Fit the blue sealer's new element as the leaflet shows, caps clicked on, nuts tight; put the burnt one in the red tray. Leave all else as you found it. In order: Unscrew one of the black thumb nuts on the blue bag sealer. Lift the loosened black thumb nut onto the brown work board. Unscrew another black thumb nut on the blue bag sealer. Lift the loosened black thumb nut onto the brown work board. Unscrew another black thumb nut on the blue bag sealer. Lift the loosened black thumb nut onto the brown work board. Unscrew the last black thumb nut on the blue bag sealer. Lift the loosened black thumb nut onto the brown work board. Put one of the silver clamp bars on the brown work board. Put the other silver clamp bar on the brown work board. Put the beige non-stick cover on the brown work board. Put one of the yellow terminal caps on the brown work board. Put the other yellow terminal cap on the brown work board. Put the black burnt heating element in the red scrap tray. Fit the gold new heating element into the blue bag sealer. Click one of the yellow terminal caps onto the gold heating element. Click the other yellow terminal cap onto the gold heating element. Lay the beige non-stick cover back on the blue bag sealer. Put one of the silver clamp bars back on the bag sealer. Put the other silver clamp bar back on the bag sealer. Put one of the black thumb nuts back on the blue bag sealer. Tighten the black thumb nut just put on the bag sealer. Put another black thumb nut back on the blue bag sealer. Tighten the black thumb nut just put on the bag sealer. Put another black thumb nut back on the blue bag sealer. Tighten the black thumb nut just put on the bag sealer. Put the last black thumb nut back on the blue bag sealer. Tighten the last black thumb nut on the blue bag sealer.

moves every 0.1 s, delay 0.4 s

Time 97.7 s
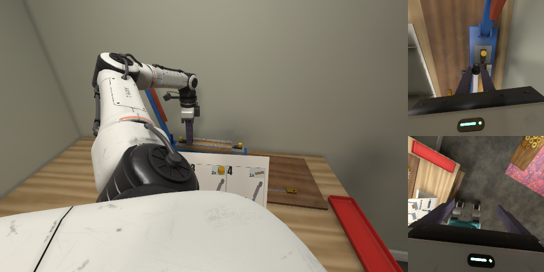C532 R594532227500600500519500402128e570498165 L484616418500600500489500599025e451528354 E580532

L501499502500441500500
L500499502501442500500
L500499502501442500500
L500499502501442500500
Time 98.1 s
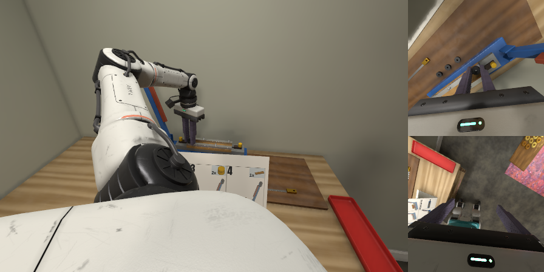C532 R594532227500600500519500402128e570498165 L484616418500600500410500544025e452526354 E580532

L500499502501442500500
L500499502501441500500
L500499502500441500500
L500499501500446500510
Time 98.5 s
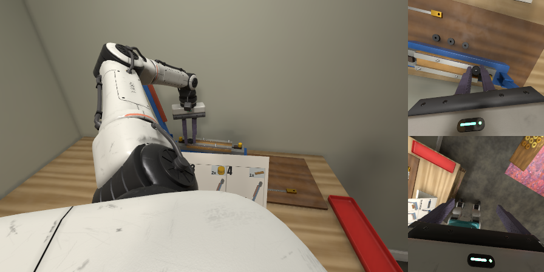C532 R594532227500600500519500402128e570498165 L484616418500600500405500468025e454524354 E580532

L500499501501467500500
L500499501500488500500
hold
hold
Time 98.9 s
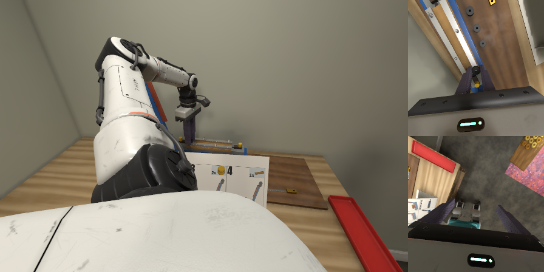C532 R594532227500600500519500402128e570498165 L484616418500600500466500406025e456521354 E580532

hold
L499501500500505501500
L499500500500524500500
L500500500500545500500
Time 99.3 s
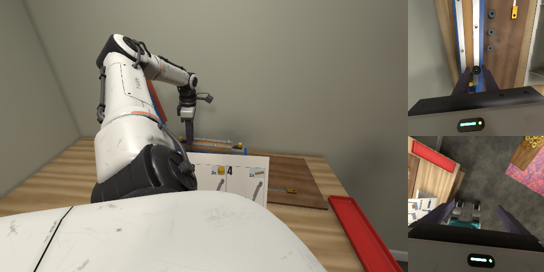C532 R594532227500600500519500402128e570498165 L484616419500600500496500400035e456521354 E580532

L500500500500554500500
L501500499500556500500
L500500500500556500500
L500500500500556500500
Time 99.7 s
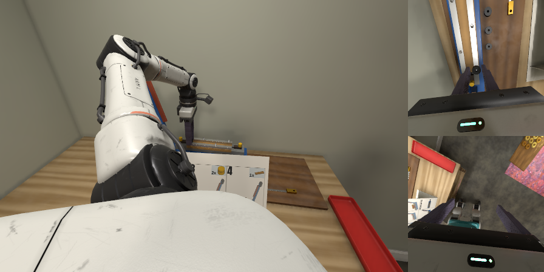C532 R594532227500600500519500402128e570498165 L484616419500600500471500404035e455522354 E580532

L500501500500556500500
L500501500500555500500
L500500500500555501500
L500500500500556501500
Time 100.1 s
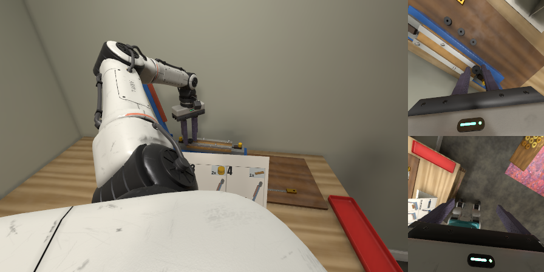C532 R594532227500600500519500402128e570498165 L484616419500600500413500450035e453524354 E580532

L500500500500556500500
L500500500500556500500
L500500500500556500500
L500500500500555500500
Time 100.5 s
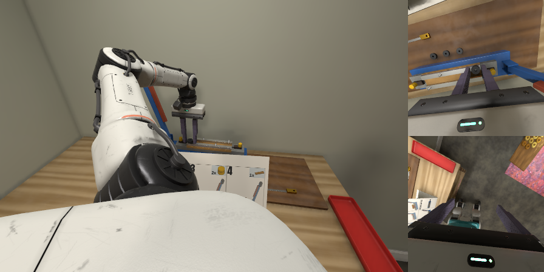C532 R594532227500600500519500402128e570498165 L484616419500600500405500532035e452526354 E580532

L500500500500555500500
L500500500500556500500
L500500500501556500500
L500500500500556500500
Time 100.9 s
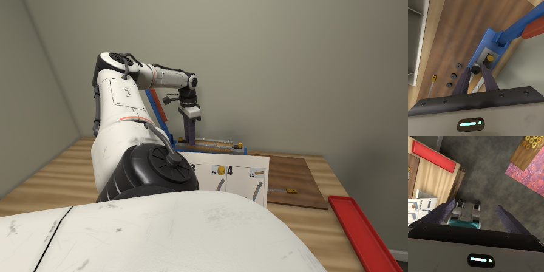C532 R594532227500600500519500402128e570498165 L484616418500600500463500593035e451529354 E580532

L500500500500556500500
L500500500500556500500
L500500500500555500500
L500500500501551500478
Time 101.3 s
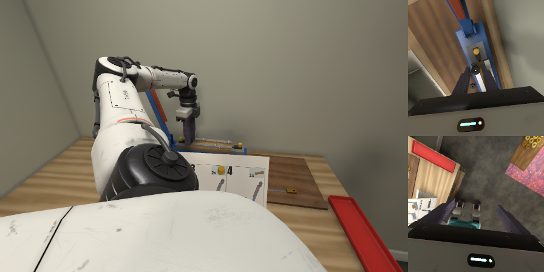C532 R594532227500600500519500402128e570498165 L484616418500600500546500589035e450531354 E580532

L500500500501532500500
L499500500500511500500
hold
L500500500
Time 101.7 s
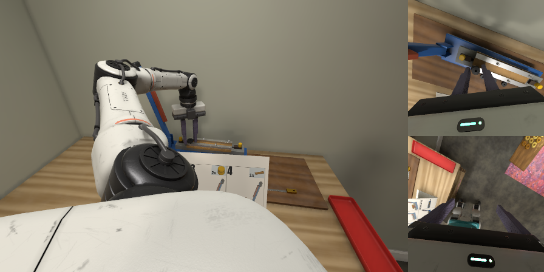C532 R594532227500600500519500402128e570498165 L484616418500600500597500524035e449532354 E580532

hold
L500500500500496500500
L500500500500475500500
L500500500500453500500
L500500500500444500500
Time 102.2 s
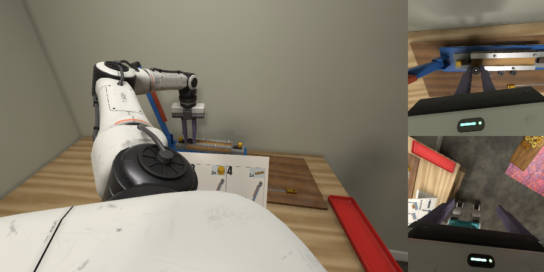C532 R594532227500600500519500402128e570498165 L484616418500600500600500495025e449533354 E580532

L500500500500442500500
L500500500500442500500
L501500500500442500500
L501500501500441500500
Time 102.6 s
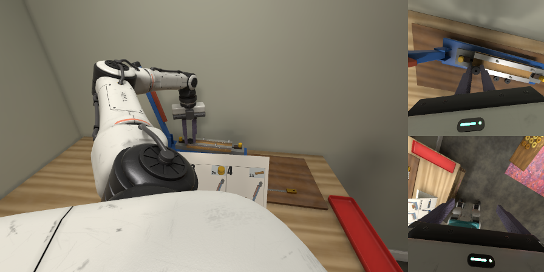C532 R594532227500600500519500402128e570498165 L484616418500600500591500542025e449532354 E580532

L501500501500441500500
L501500501500442500500
L501500501500442500500
L501500501500442500500e504493500
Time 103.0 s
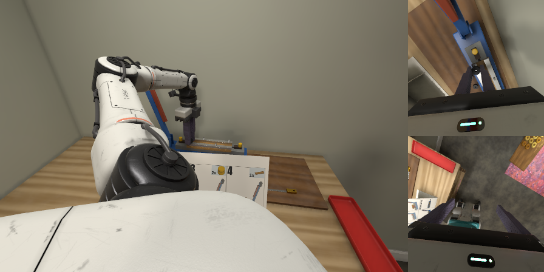C532 R594532227500600500519500402128e570498165 L484616418500600500535500594025e450530354 E580532

L501500501501442500500
L501500501501441500500
L501500502501441500500
L500500502501442500500
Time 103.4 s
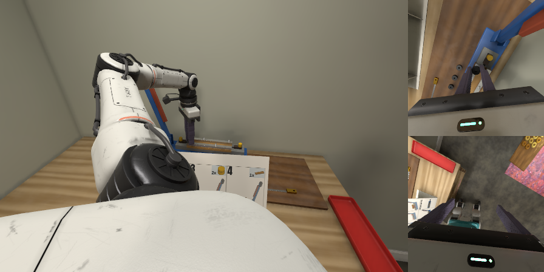C532 R594532227500600500519500402128e570498165 L484616418500600500449500586025e451528354 E580532

L500500502501442500500
L500500502501442500500
L500499502501442500500
L500499502501442500500
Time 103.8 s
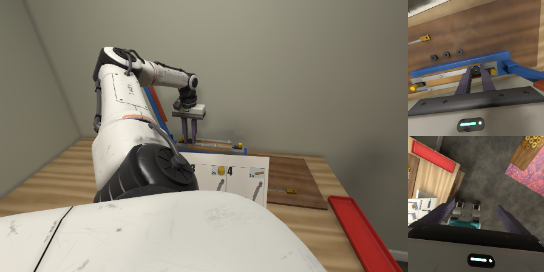C532 R594532227500600500519500402128e570498165 L484616418500600500401500513025e453526354 E580532

L500499502501442500500
L500499501500441500500e508491500
L500499501500445500510
L499499501500467500500
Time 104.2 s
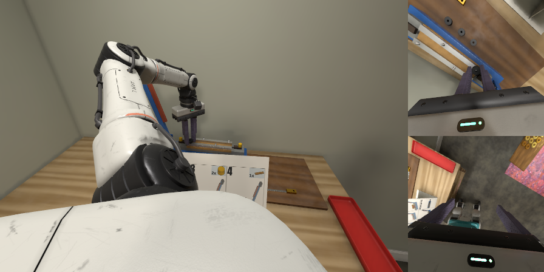C532 R594532227500600500519500402128e570498165 L484616418500600500436500424025e454523354 E580532

L499499501500489500500
hold
hold
hold
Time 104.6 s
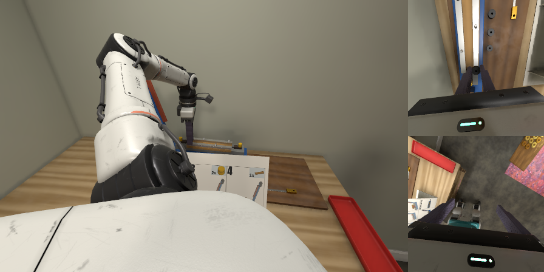C532 R594532227500600500519500402128e570498165 L484616418500600500506500400025e457520354 E580532

hold
hold
L500501500500524501500
L500501500500548501500
